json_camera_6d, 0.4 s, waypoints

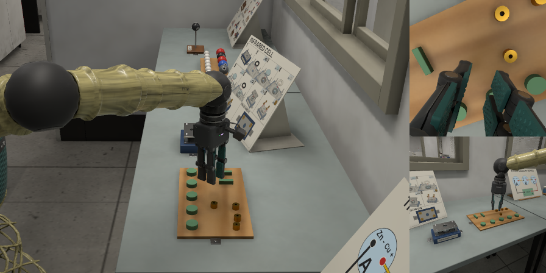R 17 93 1312, -2 90 44, -61 34 -72, 26. Camera 728, 2 -90 -43
{"arm": {"position": [0.017, 0.093, 1.312], "rotation": [0.794, 0.278, -0.540, -0.607, 0.340, -0.718], "gripper": 0.026}}

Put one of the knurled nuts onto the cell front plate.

{"arm": {"position": [0.024, 0.127, 1.272], "rotation": [0.932, 0.167, -0.322, -0.362, 0.400, -0.842], "gripper": 0.026}}
